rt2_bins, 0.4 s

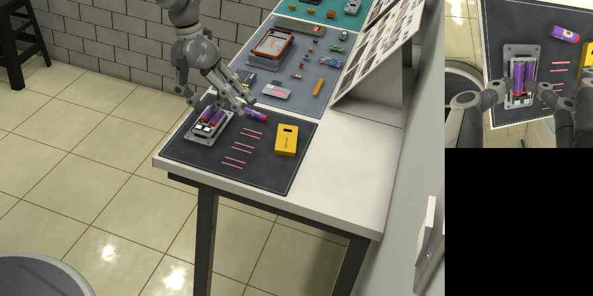R 537 -306 58, 6 -27 -96, 19 -94 27, 18, tips 0 -21 176, 30 105 172, 0 20 178, -30 102 173. Camera -306 -854 751, 67 39 -63, 55 -83 7

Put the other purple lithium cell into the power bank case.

0 129 126 133 148 132 128 223 128 127 128 128 138 120 128 128 128 128 139 120
